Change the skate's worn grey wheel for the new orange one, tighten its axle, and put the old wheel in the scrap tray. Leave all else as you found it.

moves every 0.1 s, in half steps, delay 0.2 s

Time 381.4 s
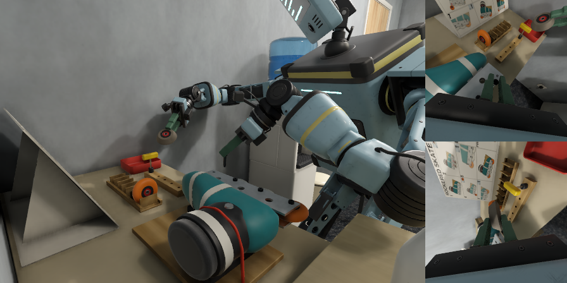C514 R459547464467553422509584554024e523523568 L508553411434572520529500596012e584544341

R439536547499560491500
R443538545499558491500
R444538544501558490500
R449534539500554493500
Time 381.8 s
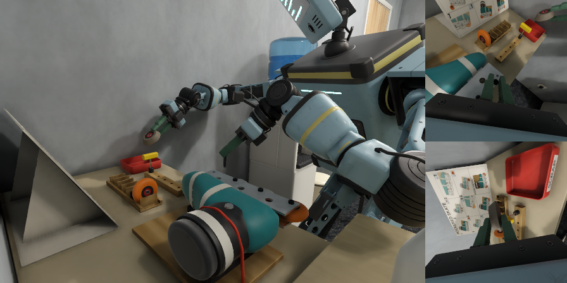C514 R446551474444556440534582545024e523524568 L508553411434572520529500596012e584544341

R464528530500540493500
R477518520500526496500e489506481
R489510509501514497500
R497504502
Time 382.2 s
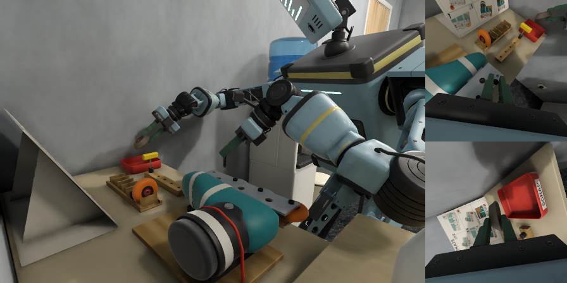C514 R434559484428561467555580525024e520529563 L508553411434572520529500596012e584544341

hold
hold
hold
hold
R502502499
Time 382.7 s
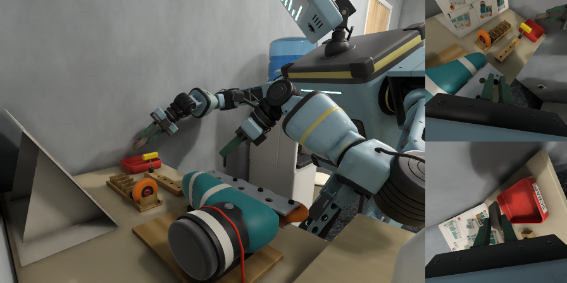C514 R432560485426562472558579522024e520529561 L508553411434572520529500596012e584544341

hold
hold
R500500500
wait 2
R496514498
R493532495
R488550491
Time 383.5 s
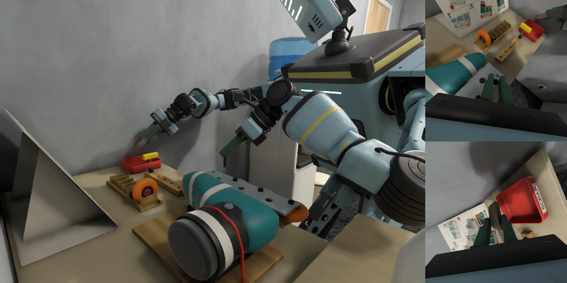C514 R432561485426562472558579522024e520529561 L508553411434572520529500596012e584544341

R485560490
R488556491
R493544495e497514488
R497528499
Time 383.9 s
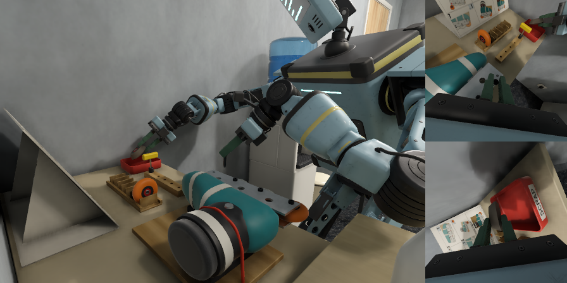C514 R430571483427562472558579522024e519534558 L508553411434572520529500596012e584544341

R500514500500500500518
R500506500500500500500
R500502500
hold
